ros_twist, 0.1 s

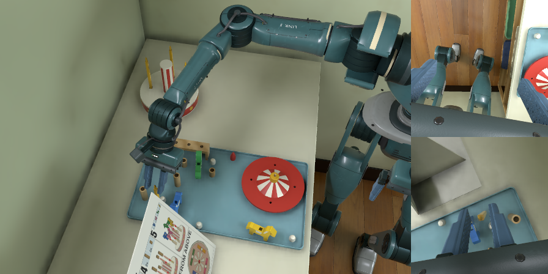R 475 -599 949, 45 0 -90, 2 -100 1, 26. L 349 -47 1060, 0 0 -100, 0 -100 0, 110. Base. Camera 877 -272 1870, -53 -24 -82, -40 91 -1

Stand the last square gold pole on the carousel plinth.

right_twist: {linear: {x: -0.001, y: 0.004, z: -0.112}, angular: {x: 0.00, y: 0.00, z: 0.00}}
right_gripper: {position: 0.026}
left_twist: {linear: {x: 0.000, y: 0.000, z: 0.000}, angular: {x: 0.00, y: 0.00, z: 0.00}}
left_gripper: {position: 0.110}
cmd_vel: {linear: {x: 0.000, y: 0.000}, angular: {z: 0.00}}
